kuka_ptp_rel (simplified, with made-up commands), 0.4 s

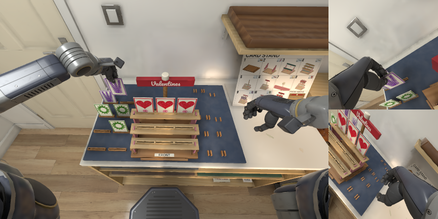R joints 92 57 -57 133 76 -98 8, 340 -291 280, -1 0 -100, 96 29 -1, 32, tips 15 23 124, 21 70 126, 4 70 125, -12 71 122, -27 73 109. L joints 55 89 -89 102 55 -63 56, 564 219 260, 11 -1 -99, -99 -2 -11, 0, tips 14 -40 124, 24 -52 125, 6 -53 125, -10 -43 56, -22 -42 51. Torso joints 628. Base. Head 0 54. Camera 106 0 679, 58 0 -81, 0 -100 0

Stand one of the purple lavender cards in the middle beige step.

R: PTP_REL {A1 0.09, A2 -0.27, A3 -0.37, A4 -0.09, A5 -0.38, A6 0.15, A7 -0.25}
R: GRIP(32.2)
L: PTP_REL {A1 6.29, A2 2.22, A3 4.21, A4 19.02, A5 0.56, A6 -9.73, A7 10.32}
L: GRIP(0.5)
SET_torso({t1 1.3})
